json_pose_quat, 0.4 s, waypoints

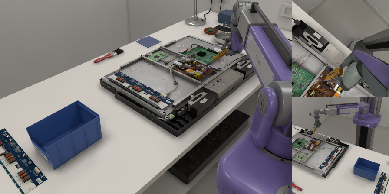R 505 -467 1001, 67 -2 -75, -75 0 -67, 3, tips 15 29 122, 16 61 122, 7 33 70, -8 29 64, -18 31 57. Camera -45 626 1596, 57 -56 -59, -71 -70 -2
{"arm": {"position": [0.505, -0.467, 1.001], "rotation": [0.247, -0.659, 0.663, -0.257], "gripper": 0.003, "thumb": [0.015, 0.029, 0.122], "index": [0.016, 0.061, 0.122], "middle": [0.007, 0.033, 0.070], "ring": [-0.008, 0.029, 0.064], "little": [-0.018, 0.031, 0.057]}}

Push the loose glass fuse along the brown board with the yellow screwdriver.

{"arm": {"position": [0.501, -0.472, 1.006], "gripper": 0.000, "thumb": [0.020, 0.061, 0.106], "index": [0.022, 0.029, 0.109], "middle": [0.007, 0.033, 0.071], "little": [-0.017, 0.031, 0.057]}}
